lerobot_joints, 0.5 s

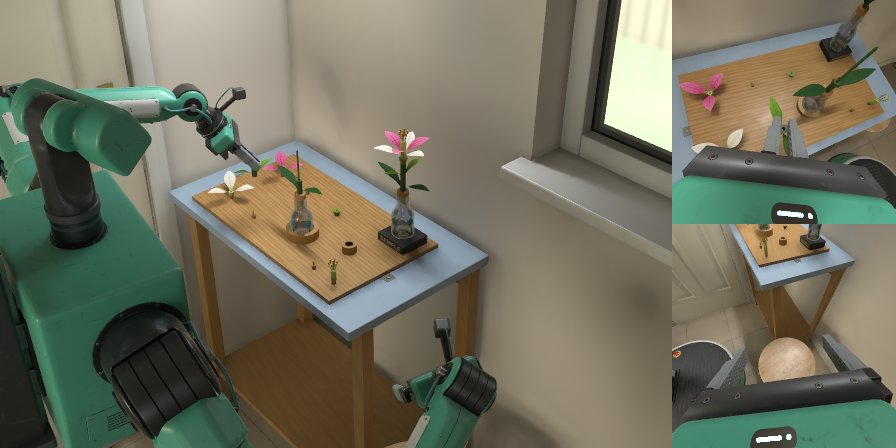R joints 17 31 -11 113 -104 81 -54, 545 -173 93, 22 75 -62, 97 -16 16, 110. L joints 56 91 -64 101 -82 45 -15, 570 557 159, 57 -23 -79, -36 -93 0, 10. Torso joints 591. Base. Camera -153 -1129 1209, 40 73 -56, 86 -50 -3
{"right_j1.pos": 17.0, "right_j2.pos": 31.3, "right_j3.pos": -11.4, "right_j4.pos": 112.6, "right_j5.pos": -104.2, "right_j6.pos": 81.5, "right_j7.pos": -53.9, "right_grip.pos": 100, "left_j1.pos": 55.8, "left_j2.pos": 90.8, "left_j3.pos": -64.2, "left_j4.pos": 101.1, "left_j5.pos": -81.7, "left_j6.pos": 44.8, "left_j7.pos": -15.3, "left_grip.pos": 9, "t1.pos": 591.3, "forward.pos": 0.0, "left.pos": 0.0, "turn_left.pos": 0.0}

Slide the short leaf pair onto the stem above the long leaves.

{"right_j1.pos": 17.0, "right_j2.pos": 31.3, "right_j3.pos": -11.4, "right_j4.pos": 112.6, "right_j5.pos": -104.2, "right_j6.pos": 81.5, "right_j7.pos": -53.9, "right_grip.pos": 100, "left_j1.pos": 62.2, "left_j2.pos": 87.2, "left_j3.pos": -55.9, "left_j4.pos": 105.9, "left_j5.pos": -87.2, "left_j6.pos": 58.3, "left_j7.pos": -3.6, "left_grip.pos": 0, "t1.pos": 591.2, "forward.pos": -0.1, "left.pos": 0.0, "turn_left.pos": 0.0}
